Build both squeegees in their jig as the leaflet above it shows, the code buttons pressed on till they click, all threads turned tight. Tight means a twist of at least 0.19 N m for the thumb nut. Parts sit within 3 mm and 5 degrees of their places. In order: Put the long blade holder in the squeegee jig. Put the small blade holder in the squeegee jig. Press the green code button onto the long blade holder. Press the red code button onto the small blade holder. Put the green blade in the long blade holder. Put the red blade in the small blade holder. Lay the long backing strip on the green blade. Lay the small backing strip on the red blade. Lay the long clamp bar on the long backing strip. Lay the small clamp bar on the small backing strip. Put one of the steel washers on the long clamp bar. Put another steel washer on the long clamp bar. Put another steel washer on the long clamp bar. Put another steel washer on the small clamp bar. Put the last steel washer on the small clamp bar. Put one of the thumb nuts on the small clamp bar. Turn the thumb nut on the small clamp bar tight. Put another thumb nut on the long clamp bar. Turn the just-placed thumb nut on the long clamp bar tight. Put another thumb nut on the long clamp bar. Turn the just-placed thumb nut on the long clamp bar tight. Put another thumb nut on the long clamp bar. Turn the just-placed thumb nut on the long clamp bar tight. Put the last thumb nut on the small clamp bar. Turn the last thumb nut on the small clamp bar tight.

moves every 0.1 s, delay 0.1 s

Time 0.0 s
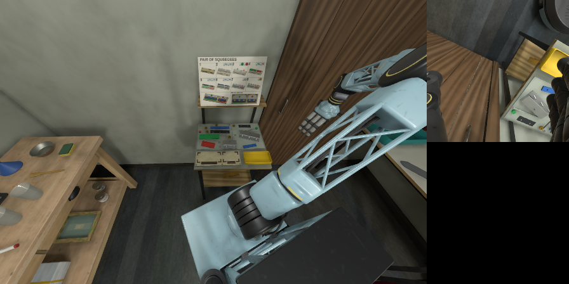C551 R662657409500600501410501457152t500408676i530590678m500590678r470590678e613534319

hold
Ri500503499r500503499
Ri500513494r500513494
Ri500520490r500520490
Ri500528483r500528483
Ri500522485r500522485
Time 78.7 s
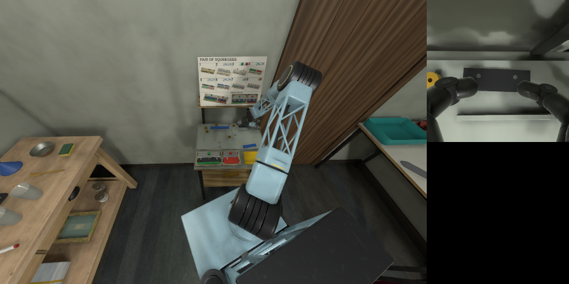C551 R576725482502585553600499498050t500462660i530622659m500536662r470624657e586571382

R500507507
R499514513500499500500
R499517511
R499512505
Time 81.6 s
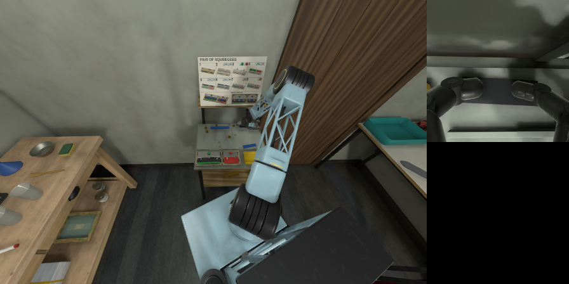C551 R577730486502585553600498499035t500469659i530625657m500528660r470627654e584576385

Rt500500501r500490509
R497500500t500501500
Rr500489509
Rt500501499r500489510
Rt500501499r500489510
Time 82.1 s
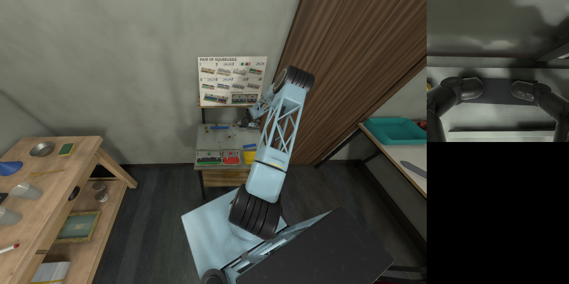C551 R577730486502585553600498499035t500469659i530625657m500528660r470627655e584576385

R497500500t500501499r500488510
R497498500r500492507
R497496500r500492507
R497494500r500490508
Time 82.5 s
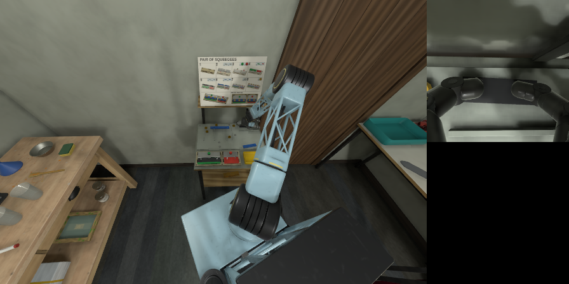C551 R577730486503585553600498499034t500470658i530625657m500528660r470625657e583575385

R498493500
R499495500r500492505
R500498500r500496502
Rr500497501
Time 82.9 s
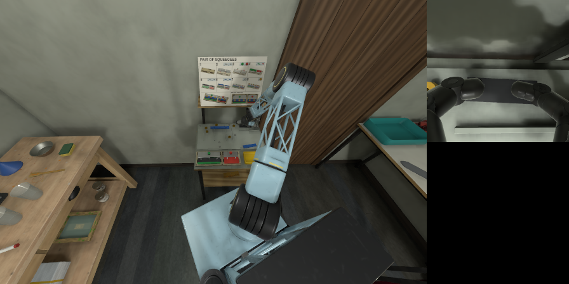C551 R576727486502585553600499499034t500470658i530625657m500528660r470615664e583573384

Rr500500499
R500499499t500498500m500502500r500502499
R499496493t500495500m500505500r500504498
R500493487t500492502m500508502r500505497
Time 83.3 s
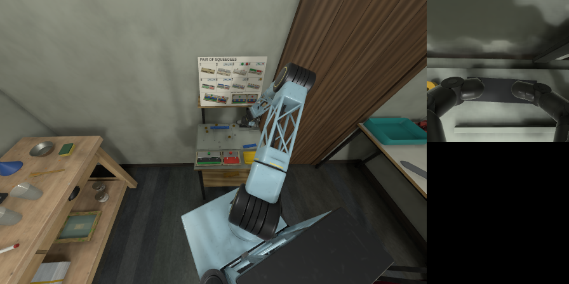C551 R576727486502585553600499499035t500470658i530625657m500528660r470615664e583573384

R500494488r500506496
Rr500506495
hold
hold
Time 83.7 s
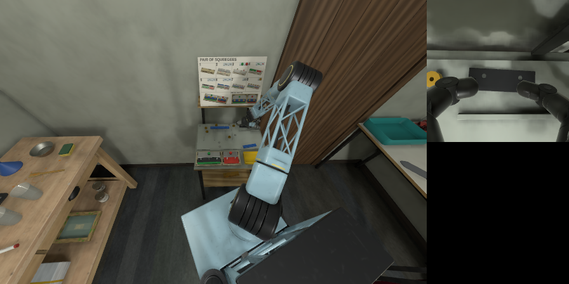C551 R576725482501585553600499499049t500462660i530625657m500535662r470623659e586571381

R505508506r500505496
R508515512500501500500r500505496
R506518511
R501513506r500502498
